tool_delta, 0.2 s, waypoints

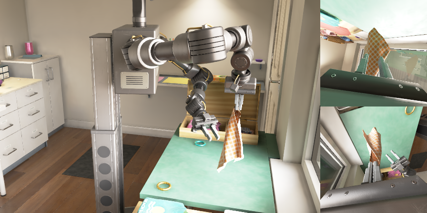R 307 380 1183, 8 96 29, -97 0 25, 2. L 243 572 1324, 33 41 -85, 93 0 36, 30. Base. Camera 742, 0 31 95, 100 -1 0

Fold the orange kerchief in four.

R500500500500500500502 L500500500 B500500500
